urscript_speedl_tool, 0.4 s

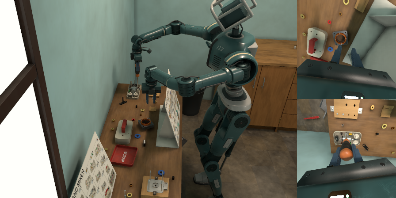R -59 1067 1939, 1 100 2, 20 2 -98, 32. L 34 1092 1571, 0 100 1, 100 0 9, 30. Base. Camera 1275, 1 56 83, 100 -2 0

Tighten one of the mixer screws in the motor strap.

speedl(in_tool([0.001, -0.007, -0.002, -0.01, 0.00, 1.75]), a=5) # right
rq_move(255) # right
speedl(in_tool([0.000, 0.000, 0.000, 0.00, 0.00, 0.00]), a=5) # left
rq_move(185) # left
set_base([0.000, 0.000, 0.000])
